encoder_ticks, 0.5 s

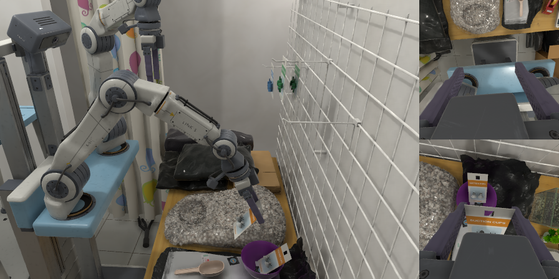R joints 0 30 95 2 29 -5, 839 -181 306, 43 2 -90, 6 -100 1, 69. L joints -33 -4 72 0 112 33, 506 41 634, 0 0 -100, 0 -100 0, 80. Torso joints 692. Camera 738 -932 918, -5 89 -45, 100 6 0
2048,2395,3133,2072,2375,1991,69,1678,2001,2864,2047,3326,2418,80,692

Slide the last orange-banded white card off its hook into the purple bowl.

2004,2637,2915,2050,2487,2042,65,1678,2001,2864,2048,3327,2418,80,692
